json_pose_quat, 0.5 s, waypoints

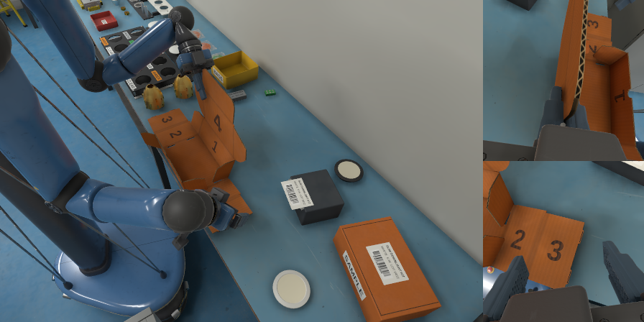R 411 -294 913, 41 42 -81, 67 -74 -4, 88. L 429 56 986, 13 -74 -66, -97 -24 8, 7. Base. Camera 344 -687 1578, 16 61 -77, 97 -25 0
{"right": {"position": [0.411, -0.294, 0.913], "rotation": [0.129, -0.890, -0.334, -0.280], "gripper": 0.088}, "left": {"position": [0.429, 0.056, 0.986], "rotation": [0.281, 0.729, -0.547, 0.300], "gripper": 0.007}, "base": [0.000, 0.000, 0.000]}

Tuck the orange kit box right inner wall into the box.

{"right": {"position": [0.312, -0.214, 0.896], "rotation": [0.039, -0.964, -0.219, -0.144], "gripper": 0.087}, "left": {"position": [0.428, 0.056, 0.982], "rotation": [0.289, 0.730, -0.543, 0.298], "gripper": 0.001}}
